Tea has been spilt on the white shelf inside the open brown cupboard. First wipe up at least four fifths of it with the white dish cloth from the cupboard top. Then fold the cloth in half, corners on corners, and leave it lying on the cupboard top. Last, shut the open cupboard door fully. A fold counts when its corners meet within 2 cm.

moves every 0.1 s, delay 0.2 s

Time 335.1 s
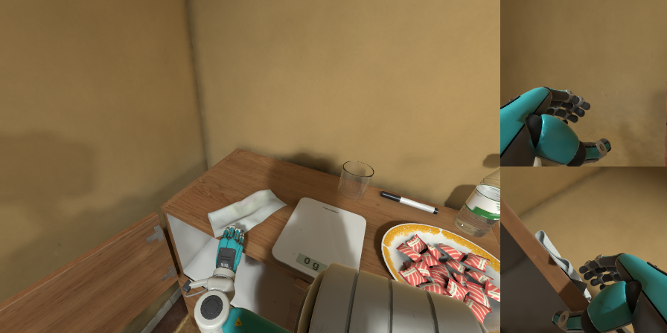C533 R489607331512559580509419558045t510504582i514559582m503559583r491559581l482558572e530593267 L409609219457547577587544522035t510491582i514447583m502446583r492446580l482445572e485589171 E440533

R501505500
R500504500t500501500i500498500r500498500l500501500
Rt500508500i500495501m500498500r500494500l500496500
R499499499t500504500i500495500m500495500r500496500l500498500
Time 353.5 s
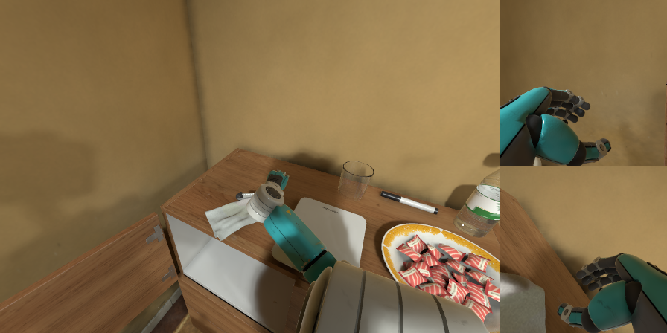C533 R517593366519581556526441577030t510511582i514550583m503551582r492551580l482552572e536584287 L409608219457547577587544522035t510491582i514447583m502446583r492446580l482445572e485589170 E440533

hold
R500498499
hold
hold
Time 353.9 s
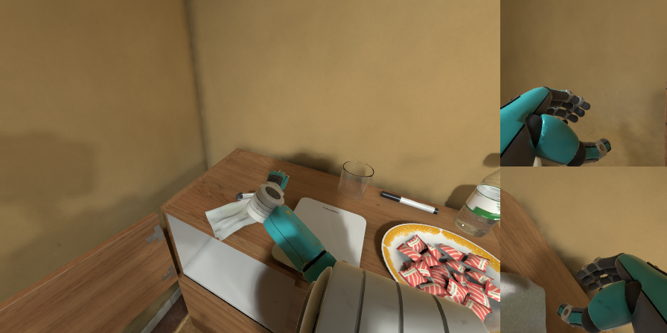C533 R517593366519581556526441577030t510511582i514550583m503551582r492551580l482552572e536584287 L409608219457547577587544522035t510491582i514447583m502446583r492446580l482445572e485589170 E440533

R500499498
hold
hold
R505507499
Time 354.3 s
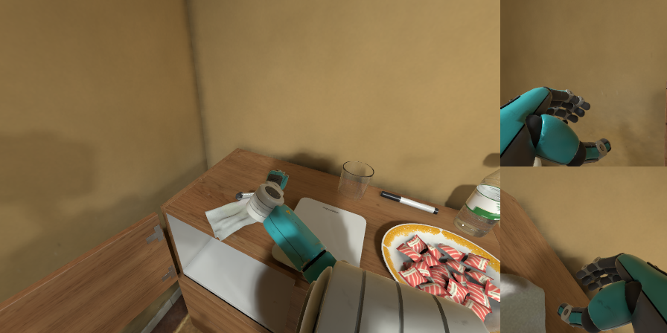C533 R517593366519581556526441577030t510511582i514550583m503551582r492551580l482552572e535584287 L409608219457547577587544522035t510491582i514447583m502446583r492446580l482445572e485589170 E440533

R510514498
R509515498
R506513498
R503511498
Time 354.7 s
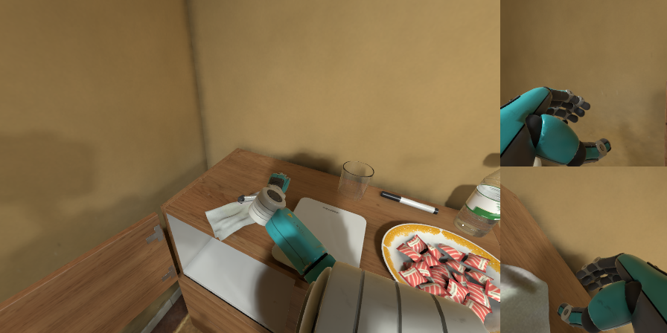C533 R519596365519581556526441577030t510511582i514550583m503551582r492551580l482552572e536584286 L409608219457547577587544522035t510491582i514447583m502446583r492446580l482445572e485589170 E440533

R501509499
R498505502
R495501504
R493500506
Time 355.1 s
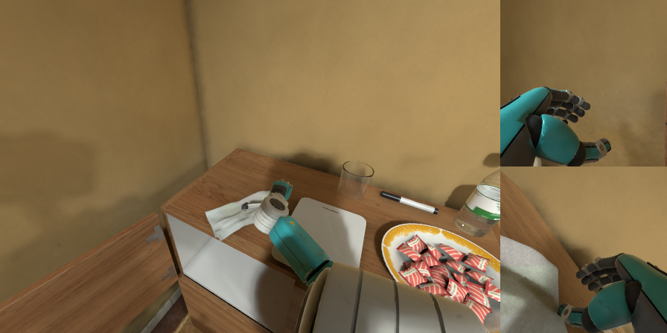C533 R520601365519581556526441577030t510511582i514550583m503551582r492551580l482552572e536585285 L409608219457547577587544522035t510491582i514447583m502446583r492446580l482445572e485589170 E440533

R493499506
R493499506t502497501
R493500506
R493500506t502497501
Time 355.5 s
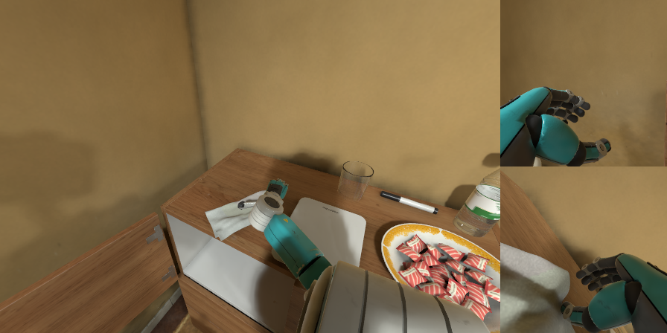C533 R518601368519581556526441577028t509513582i514550583m503551582r492551580l482552572e533585287 L409609219457547577587544522035t510491582i514447583m502446583r492446580l482445572e485589171 E440533

R494500505
R497500503t503496500
R499500501t503495500e501497503
hold
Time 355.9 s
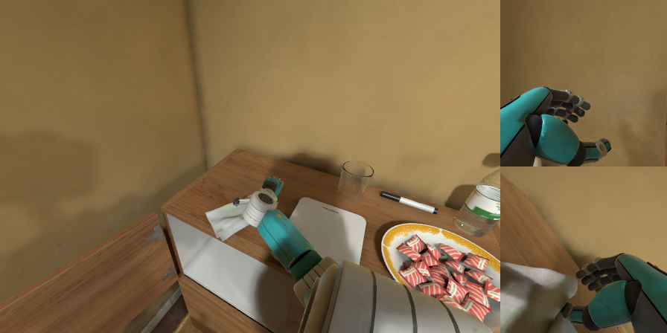C533 R515601371519581556526441577028t509513582i514550583m503551582r492551580l482552572e530584290 L409609219457547577587544522035t510491582i514447583m502446583r492446580l482445572e485589171 E440533

hold
R500491498
R499482497t502495500
R496479495501500500500t500499500
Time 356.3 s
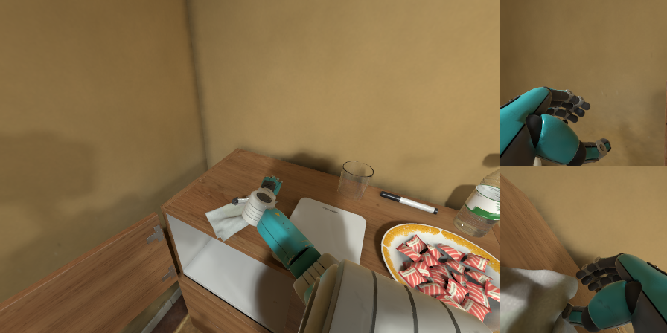C533 R514601371519581556526441577029t510512582i514550583m503551582r492551580l482552572e530583291 L409609219457547577587544522035t510491582i514447583m502446583r492446580l482445572e485589171 E440533

R492480491t499502500
R481482486503501499500
R471484481504502498500t499502500
R463487477505502498500
